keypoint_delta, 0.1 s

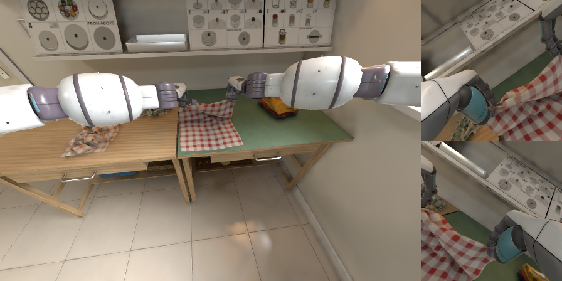R 106 376 679, -9 91 41, -18 -42 89, 0, tips 21 51 152, 30 68 154, 6 66 152. L -141 394 650, 0 90 43, 1 43 -90, 0, tips 21 -51 150, 30 -70 153, 6 -73 153. Base. Head -9 46. Camera 1323, 0 72 70, 100 0 0

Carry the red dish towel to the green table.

R504512469500502499498498506t503508497i500492497m500499500 L504513474499497506499501498t501492497i500506498m500502499 B500500500 E499500
